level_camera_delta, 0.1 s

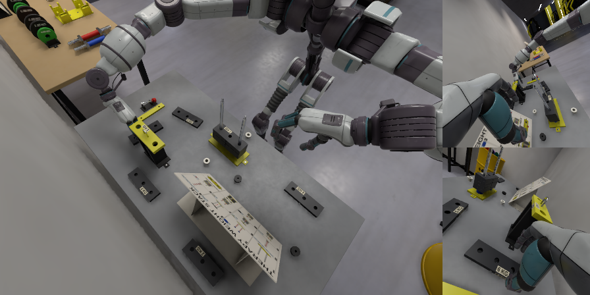R -388 804 563, 1 100 -2, 64 -2 -77, 70, tips 21 13 153, 30 103 155, 6 103 155. L 224 495 318, -23 96 12, 88 26 -39, 66, tips 21 -15 153, 30 -101 155, 5 -101 154. Base. Camera 881, 3 87 50, 100 -3 0

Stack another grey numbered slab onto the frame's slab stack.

R500500500500500501501t500500500i500500500m500500500 L511501486500475504501t500500500i500500500m500500500 B500500500
